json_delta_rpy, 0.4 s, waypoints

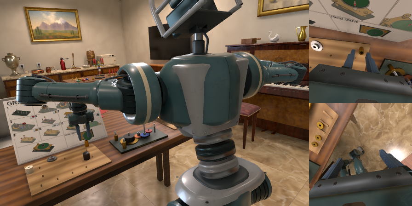R 268 -370 975, -1 0 -100, -50 -86 0, 110. L 477 343 867, 0 0 -100, 9 -100 0, 32. Base. Camera -481 416 1272, 86 -42 -28, -46 -89 -6

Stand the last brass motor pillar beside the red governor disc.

{"left": {"position": {"x": -2.9, "y": -5.1, "z": -34.5}, "rotation": {"roll": 0.1, "pitch": -0.2, "yaw": 0.0}}, "base": {"forward": -0.1, "left": 0.1, "turn_left": 0.0}}
